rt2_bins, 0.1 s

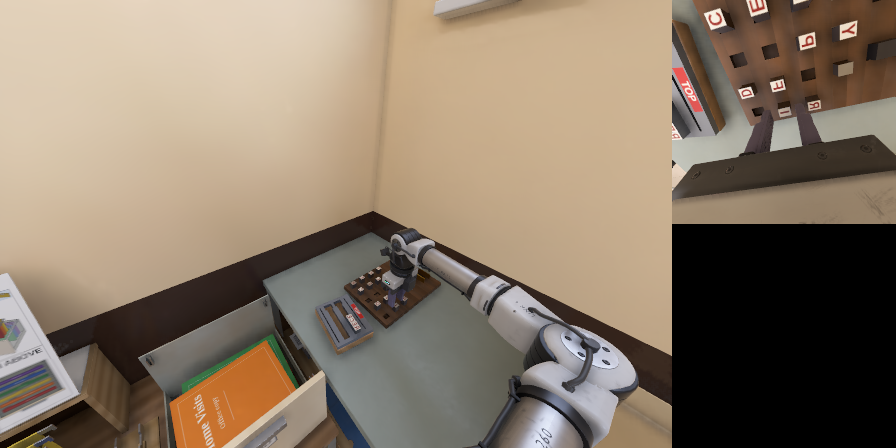R 797 29 859, 1 0 -100, 84 -54 1, 32. Base. Camera 255 32 1423, 82 30 -49, 35 -94 0

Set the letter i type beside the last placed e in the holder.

0 128 128 124 128 128 129 181 128 128 128
